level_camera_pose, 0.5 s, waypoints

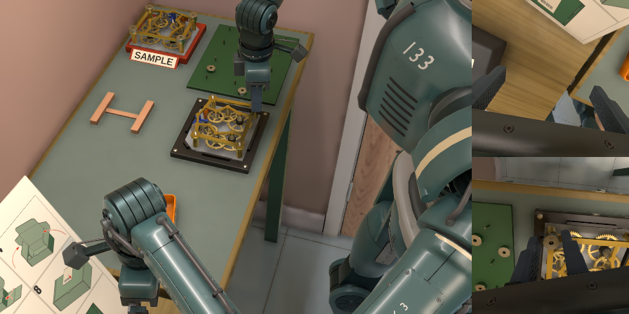R 55 875 973, 3 100 -1, 3 -1 -100, 29. L -113 803 464, 0 100 0, 3 0 100, 110. Base. Camera 940, 1 73 68, 100 -1 0
R514719493503600499503499400029 L472701366500600500503500600110 B500500500

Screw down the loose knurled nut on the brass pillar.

R514719493503600499541498409000
